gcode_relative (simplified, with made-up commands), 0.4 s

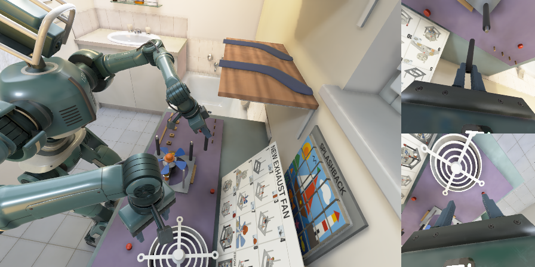R 510 -344 182, -1 0 -100, -58 -82 0, 63. L 601 23 190, 50 19 -84, -35 94 0, 13. Base. Camera 622 -532 675, -6 75 -66, 99 15 7

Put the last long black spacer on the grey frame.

T2 G91 G1 X-30.7 Y-79.0 Z29.3 A-0.2 B0.2 C-18.1 S0.0
